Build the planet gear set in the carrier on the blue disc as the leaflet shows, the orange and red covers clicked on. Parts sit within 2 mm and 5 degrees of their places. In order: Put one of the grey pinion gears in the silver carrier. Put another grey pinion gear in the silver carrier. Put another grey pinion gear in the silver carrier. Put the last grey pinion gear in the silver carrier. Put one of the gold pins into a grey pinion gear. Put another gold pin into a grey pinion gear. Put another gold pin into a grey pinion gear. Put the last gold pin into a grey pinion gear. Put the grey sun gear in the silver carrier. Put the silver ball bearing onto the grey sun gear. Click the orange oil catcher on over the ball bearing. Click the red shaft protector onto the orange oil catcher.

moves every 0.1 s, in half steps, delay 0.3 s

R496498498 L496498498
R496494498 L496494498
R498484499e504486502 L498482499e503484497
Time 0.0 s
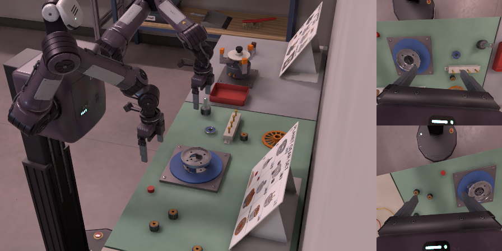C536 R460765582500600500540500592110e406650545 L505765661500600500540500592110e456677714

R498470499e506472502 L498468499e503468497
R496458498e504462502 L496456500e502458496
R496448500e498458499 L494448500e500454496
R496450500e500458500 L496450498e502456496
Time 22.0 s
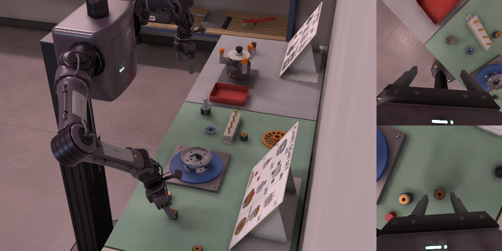C536 R475816556533594507520500402056e416699506 L488760721500600500545500410110e442634742

hold
R498498499500500500468
hold
hold
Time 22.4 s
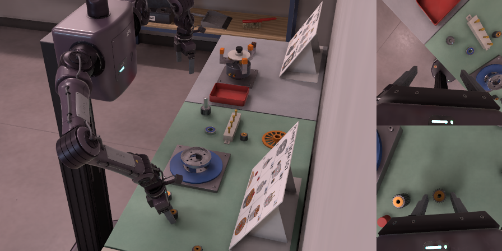C536 R475818556533594507520500402056e417700506 L488760721500600500545500410110e442634742

hold
hold
hold
hold
hold
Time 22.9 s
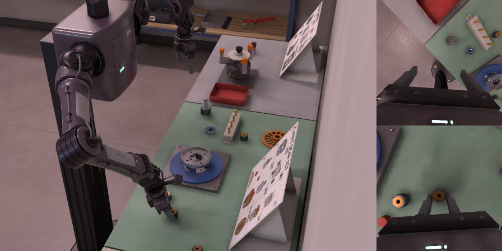C536 R475818556533594507520500402034e417700506 L488760721500600500545500410110e442634742

hold
hold
R500498500
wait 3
R499478502
R499454502
R498440504498496499500
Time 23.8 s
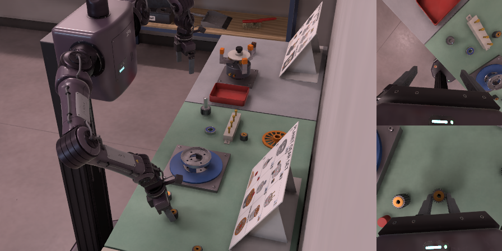C536 R475818556533594507520500402034e417700506 L488760721500600500545500410110e442634742

R496438509498494499500
R497458533500492500500
R501482561500490500500e541504506
R502496585500488500500e567516515
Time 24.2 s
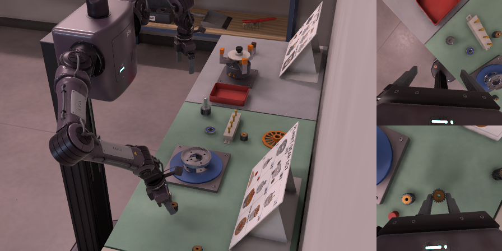C536 R475806557533594507522500402034e412695505 L488760721500600500545500410110e442634742

R502498600500486500500e579526524
R500500610500484500500
R500500612500484500500
R498500610502484501500
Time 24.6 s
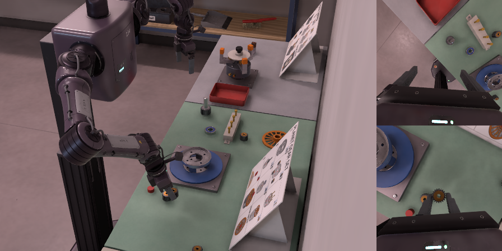C536 R476805578532594511532500405034e425699508 L488760721500600500545500410110e442634742

R500500606503486499500
R500504595501488498500
R500510580500488500500
R503520551
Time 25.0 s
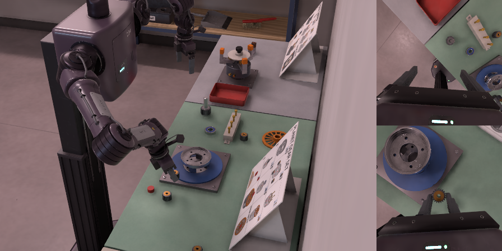C536 R477805599531594515542500409034e443708519 L488760721500600500545500410110e442634742

R504530523e520514525
R500522504501498498500
hold
hold
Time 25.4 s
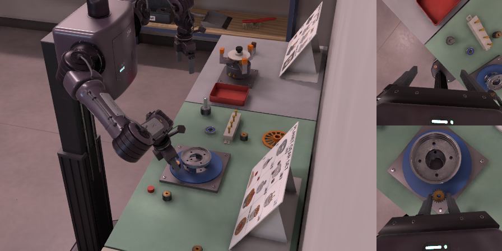C536 R478810612530594516546500411034e451714528 L488760721500600500545500410110e442634742

hold
R501504503
R507512505
R514508508
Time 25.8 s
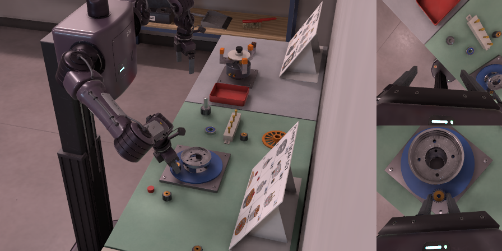C536 R478811611530594516547500412034e451714528 L488760721500600500545500410110e442634742

R518500509
R520498510
R520500510500500500510
R511500505500500500508
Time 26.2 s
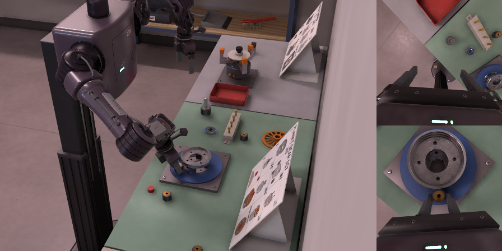C536 R481812613530594516547500412034e453715531 L488760721500600500545500410110e442634742

hold
hold
hold
hold
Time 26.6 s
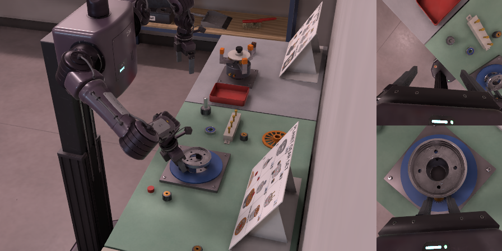C536 R484812615530594516547500412034e454715533 L488760721500600500545500410110e442634742

hold
R497498501
hold
hold
hold
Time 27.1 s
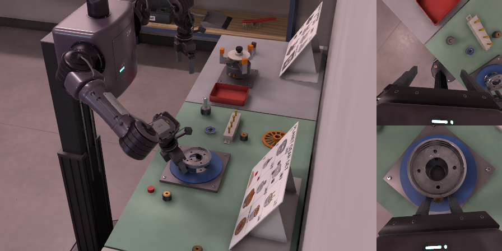C536 R484813615530594516547500412042e454715533 L488760721500600500545500410110e442634742

hold
hold
R497500497
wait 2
R498498499
hold
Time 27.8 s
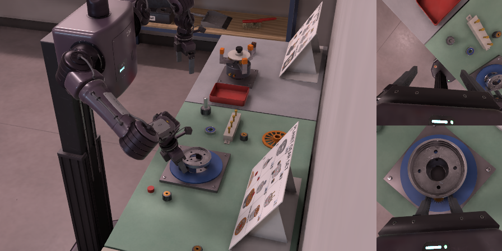C536 R484813615530594516547500412042e454715533 L488760721500600500545500410110e442634742

R496498498
R486500492
R477500486
R474500485
R475500488
R484500491
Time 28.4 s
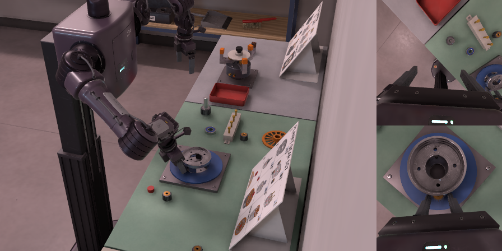C536 R482813613530594516547500412042e453715531 L488760721500600500545500410110e442634742

hold
hold
R498498499500500500460
R498498499500500500460
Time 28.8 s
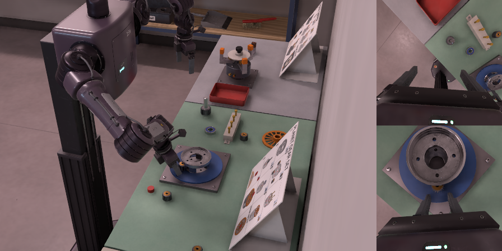C536 R478813611530594516547500412042e451715529 L488760721500600500545500410110e442634742

R496498498500500500460
R496500498
R498500499500500500471
hold
